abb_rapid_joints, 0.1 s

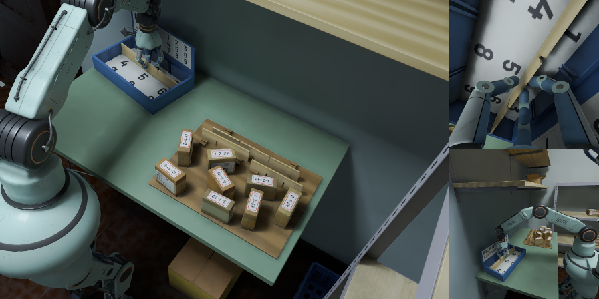R joints -12 54 65 0 59 23, 610 141 59, -5 1 -100, 98 -19 -5, 18, tips 0 -18 147, 14 8 146, -15 9 147. Torso joints 310. Base. Camera -302 -671 1047, 57 28 -78, 53 -85 8
MoveAbsJ [-12.4,53.8,64.8,-0.2,58.9,23.4], vmax, fine, tool0;
g_MoveTo 18.4;
Set_thumb [0.0,-18.0,146.5];
Set_index [14.4,8.4,146.4];
Set_middle [-14.6,8.5,146.5];
Set_torso [310.1];
Set_base [0.0,0.0,0.0];

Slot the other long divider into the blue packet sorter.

MoveAbsJ [-12.1,51.7,65.8,-0.1,60.0,23.0], vmax, fine, tool0;
g_MoveTo 19.2;
Set_thumb [0.0,-17.8,146.6];
Set_index [15.2,8.6,146.7];
Set_middle [-15.3,8.6,146.9];
Set_base [0.0,-0.1,0.0];
